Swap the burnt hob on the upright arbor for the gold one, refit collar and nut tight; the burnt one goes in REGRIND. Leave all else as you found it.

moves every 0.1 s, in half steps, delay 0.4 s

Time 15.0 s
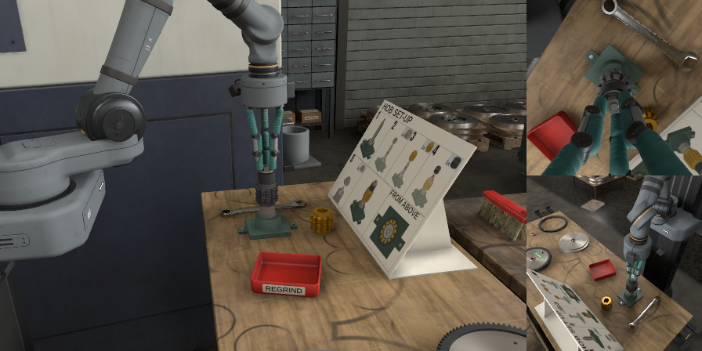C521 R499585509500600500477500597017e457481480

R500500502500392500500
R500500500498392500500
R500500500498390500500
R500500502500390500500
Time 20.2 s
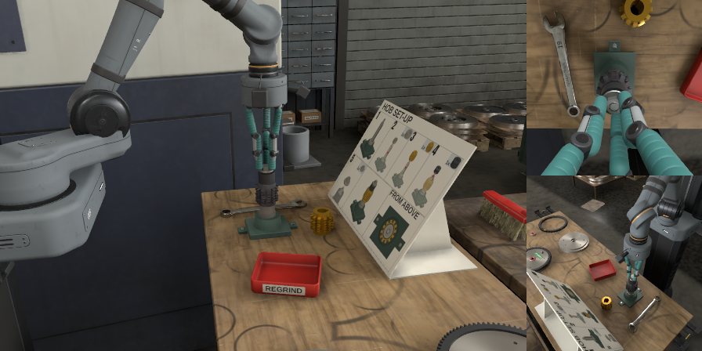C521 R499585510500600500579500439017e452483487

R500498500500386500500
R500498500500386500500
R500498500500386500500
R500498500500386500500
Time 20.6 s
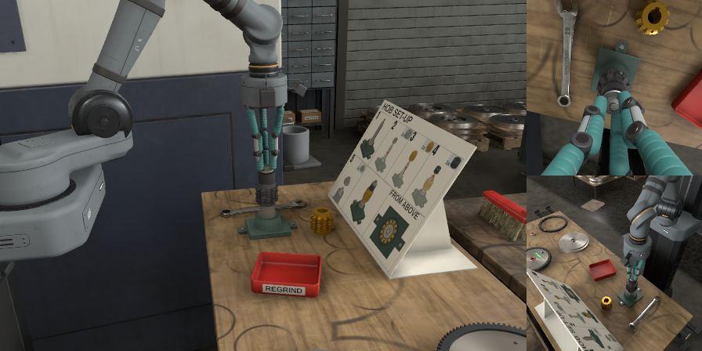C521 R499585510500600500598500481017e453482486

R500498500500384500500
R500498500500386502500
R500498500500386500500
R500498500500386500500
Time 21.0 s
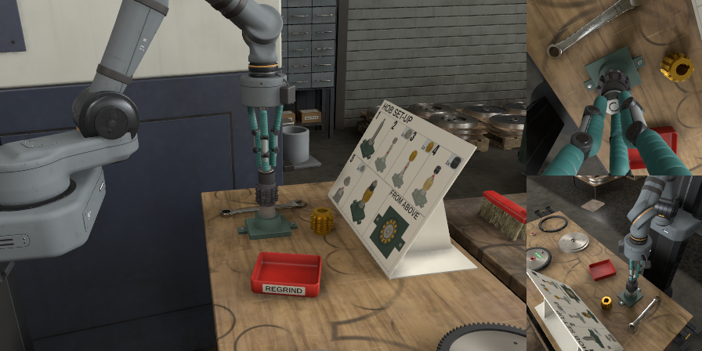C521 R499585510500600500578500563017e454482483

R500498500500384500500
R500498500500384500500
R500498500500386500500
R500498502500386500500
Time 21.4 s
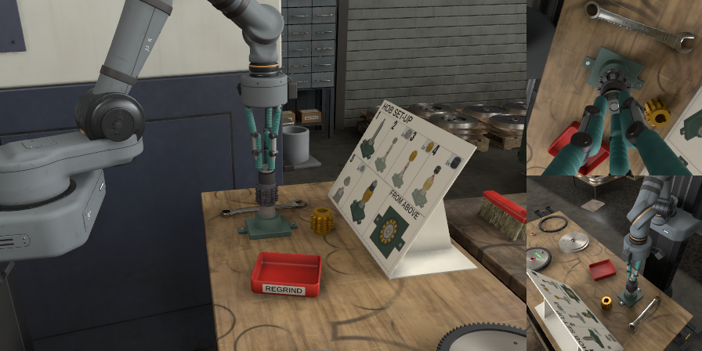C521 R499585510500600500502500600017e456481481

R500498502500386500500
R500498502500386500500
R500498500500386500500
R500498500500386500500
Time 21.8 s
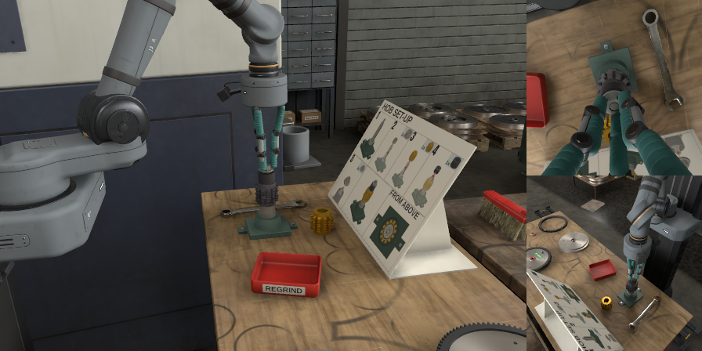C521 R499585509500600500424500565017e458482478

R500498502500386498500
R500498502500386498500
R500498502500386500500
R500498502500384500500
